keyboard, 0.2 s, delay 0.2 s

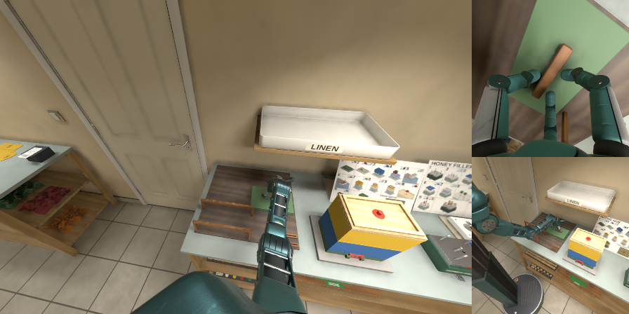R 210 760 519, 2 98 17, -15 17 -97, 40, tips 0 -28 152, 24 14 152, -25 14 152. Base. Head 55 42. Camera 1692, 0 67 74, 100 0 0

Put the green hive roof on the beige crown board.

> f6
